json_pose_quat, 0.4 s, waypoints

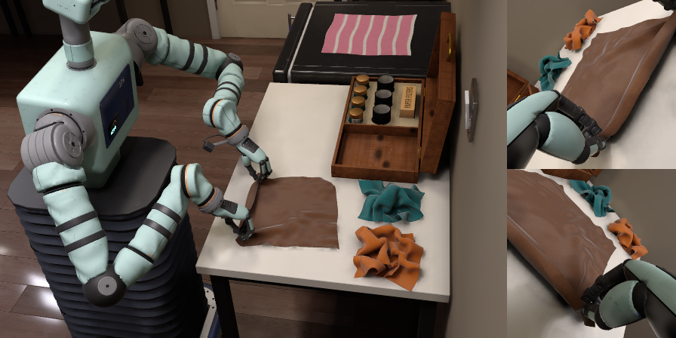R 409 -135 29, 0 1 -100, 100 8 0, 0, tips 10 40 102, 18 42 104, 3 46 104. L 408 75 29, 0 0 -100, -96 26 0, 0, tips 13 -35 103, 16 -47 105, 4 -46 104. Base. Camera 770 -1158 1087, -22 75 -62, 97 21 -10
{"right": {"position": [0.409, -0.135, 0.029], "rotation": [0.003, -0.678, -0.735, -0.002], "gripper": 0.000, "thumb": [0.010, 0.040, 0.102], "index": [0.018, 0.042, 0.104], "middle": [0.003, 0.046, 0.104]}, "left": {"position": [0.408, 0.075, 0.029], "rotation": [0.001, 0.606, -0.795, -0.001], "gripper": 0.000, "thumb": [0.013, -0.035, 0.103], "index": [0.016, -0.047, 0.105], "middle": [0.004, -0.046, 0.104]}, "base": [0.000, 0.000, 0.000]}

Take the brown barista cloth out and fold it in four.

{"right": {"position": [0.399, -0.135, 0.021], "rotation": [0.003, -0.678, -0.735, -0.001], "thumb": [0.016, 0.061, 0.090], "index": [0.016, 0.029, 0.096], "middle": [0.004, 0.037, 0.100]}, "left": {"position": [0.398, 0.075, 0.021], "rotation": [0.002, 0.606, -0.795, -0.002], "thumb": [0.017, -0.060, 0.090], "index": [0.017, -0.028, 0.096], "middle": [0.004, -0.039, 0.101]}}
